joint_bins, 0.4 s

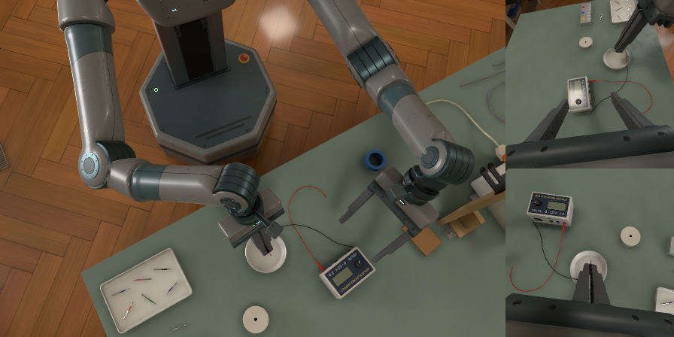R joints 72 17 -53 84 -128 101 38, 768 -82 70, 37 9 -93, 22 -98 0, 4. L joints 74 11 -24 54 59 -100 128, 835 117 131, 20 -51 -84, -97 -24 -8, 96. Torso joints 562. Camera 872 -158 1043, -29 12 -95, 38 92 0

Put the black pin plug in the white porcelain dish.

128 128 128 128 128 128 128 0 127 129 129 135 129 125 132 191 128
